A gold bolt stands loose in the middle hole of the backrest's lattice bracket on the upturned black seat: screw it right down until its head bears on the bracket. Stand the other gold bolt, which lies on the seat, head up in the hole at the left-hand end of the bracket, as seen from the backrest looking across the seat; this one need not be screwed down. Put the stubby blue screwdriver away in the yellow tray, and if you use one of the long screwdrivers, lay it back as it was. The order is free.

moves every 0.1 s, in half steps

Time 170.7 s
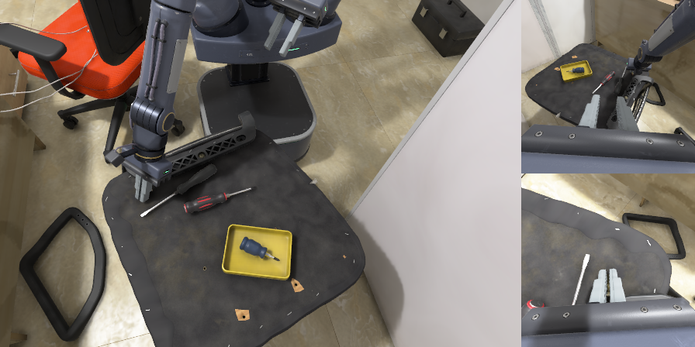C559 R435680335475588460415500553004e472563395 L513611391457557431415500553026e583527473

R477500489
R485498492498500500519
hold
hold
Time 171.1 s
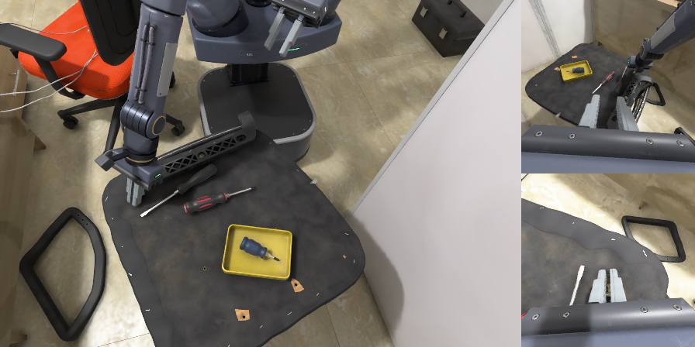C559 R432680333475588460415500553013e468563395 L513611391457557431415500553026e583527473

hold
R500498502
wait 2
R502498504
R505498509
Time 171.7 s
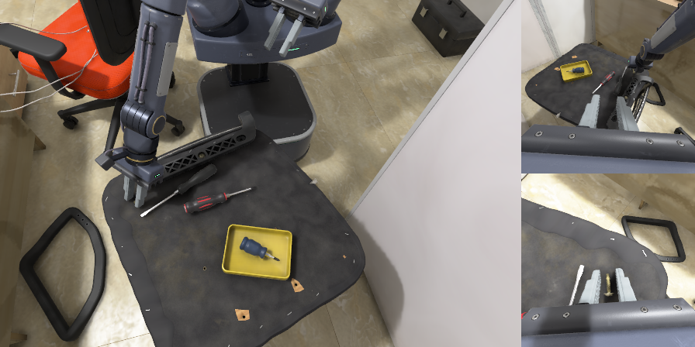C559 R432680334475588460415500553023e468563395 L513611391457558431415500553026e583527473

R508498513
R510498515
R510498517
R510498519
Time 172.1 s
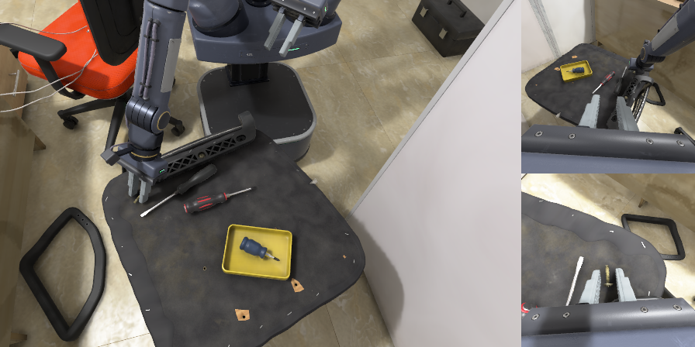C559 R434681337475588460415500553023e469562395 L513611391457557431415500553026e583527473

R510498515
R507498509
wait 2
R500500502500500500496
hold
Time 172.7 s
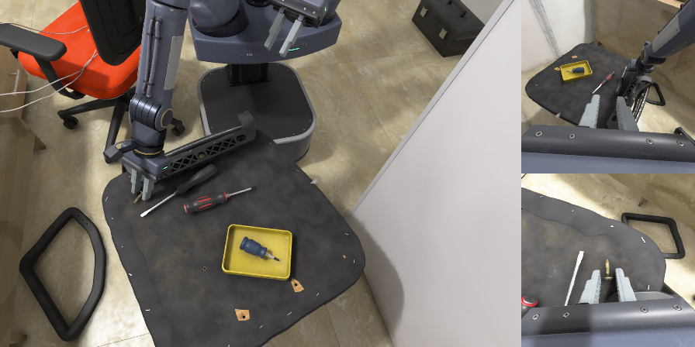C559 R435681339475588460415500553023e470561396 L513611391457557431415500553026e583527473

R500498502
hold
R500498502500500500496
hold
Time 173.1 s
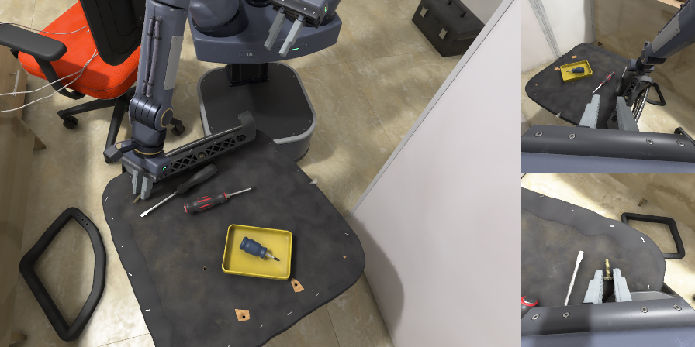C559 R435681339475588460415500553015e470561396 L513611391457557431415500553026e583527473

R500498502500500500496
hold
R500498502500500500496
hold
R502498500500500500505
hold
